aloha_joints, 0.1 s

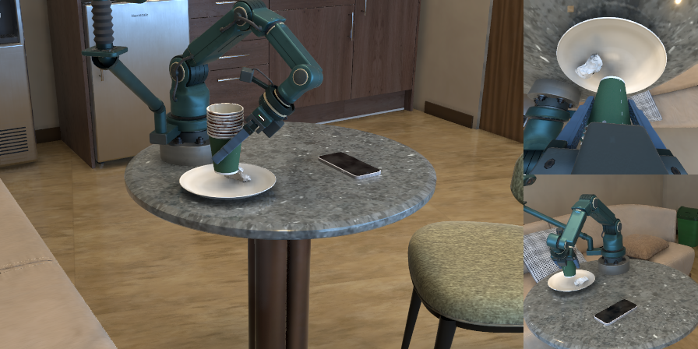R joints 25 47 83 -17 92 -18, 138 -181 82, -71 1 -71, -2 -100 0, 62. Camera 557 -1497 552, -23 91 -35, 97 25 0
[0.439, 0.817, 1.454, -0.293, 1.611, -0.320, 0.77]

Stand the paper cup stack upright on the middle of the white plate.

[0.441, 0.824, 1.460, -0.306, 1.593, -0.332, 0.75]
